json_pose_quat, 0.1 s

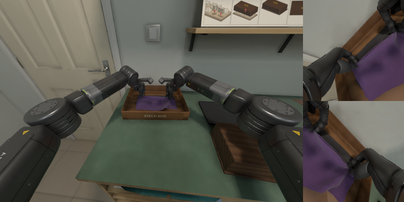R 743 -118 40, 5 0 -100, 98 19 5, 0, tips 17 33 125, 26 47 125, 6 46 125, -10 43 56, -22 42 51. L 746 70 42, 6 0 -100, -97 22 -6, 0, tips 17 -46 125, 24 -61 125, 9 -59 126, -10 -43 56, -22 -41 51. Base. Head 0 26. Camera 177 0 412, 81 0 -59, 0 -100 0
{"right": {"position": [0.743, -0.118, 0.040], "rotation": [0.020, 0.637, 0.770, 0.016], "gripper": 0.000, "thumb": [0.017, 0.033, 0.125], "index": [0.026, 0.047, 0.125], "middle": [0.006, 0.046, 0.125], "ring": [-0.010, 0.043, 0.056], "little": [-0.022, 0.042, 0.051]}, "left": {"position": [0.746, 0.070, 0.042], "rotation": [0.024, -0.623, 0.782, -0.019], "gripper": 0.000, "thumb": [0.017, -0.046, 0.125], "index": [0.024, -0.061, 0.125], "middle": [0.009, -0.059, 0.126], "ring": [-0.010, -0.043, 0.056], "little": [-0.022, -0.041, 0.051]}, "base": [0.000, 0.000, 0.000], "head": [0.001, 0.449]}

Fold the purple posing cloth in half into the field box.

{"right": {"position": [0.745, -0.118, 0.039], "thumb": [0.018, 0.056, 0.116], "index": [0.021, 0.042, 0.122], "middle": [0.005, 0.041, 0.120], "ring": [-0.010, 0.042, 0.058], "little": [-0.022, 0.041, 0.052]}, "left": {"position": [0.747, 0.070, 0.041], "thumb": [0.017, -0.066, 0.116], "index": [0.022, -0.051, 0.122], "middle": [0.005, -0.047, 0.120], "ring": [-0.010, -0.042, 0.058], "little": [-0.021, -0.041, 0.051]}}
